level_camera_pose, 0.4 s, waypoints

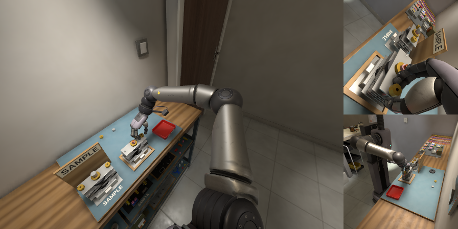R -141 463 371, 1 100 0, -71 1 -71, 24, tips 13 21 105, 20 58 106, 6 58 105, -9 34 55. Base. Camera 584, 0 67 74, 100 0 0
R465616343501600500429501429024t500500500i500500500m500500500r500500500 B500500500

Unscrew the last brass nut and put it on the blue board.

R465616342501600500400501504013t500506500i500495500m500495501r500500499
